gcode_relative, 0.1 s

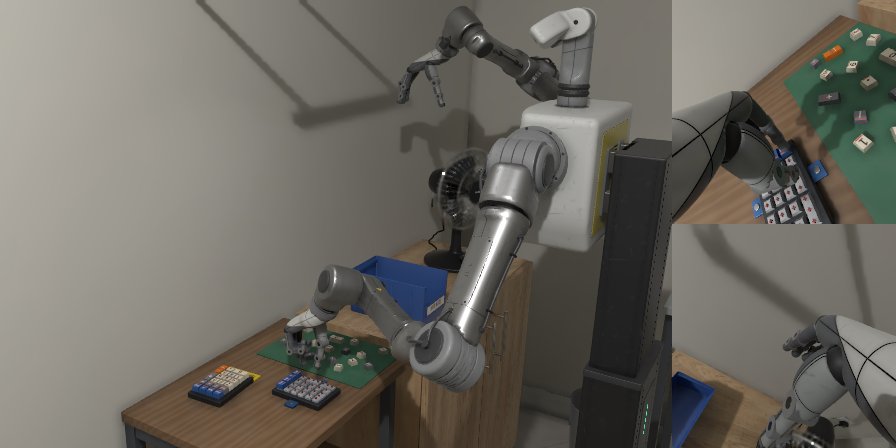R 536 -255 1382, 0 0 -100, 100 -6 0, 104, tips 9 -10 133, 25 112 135, 7 113 135, -11 113 131. L 490 339 860, -10 0 -100, -100 1 10, 11, tips 15 -31 134, 16 -70 136, 7 -47 80, -11 -43 71. Base. Camera -365 1536 1647, 52 -80 -30, -83 -55 1

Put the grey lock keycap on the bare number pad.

T1 G91 G1 X-0.4 Y0.1 Z0.2
T2 G91 G1 X-13.2 Y-20.3 Z0.1 A0.1 B-0.8 C-3.0 S11.3
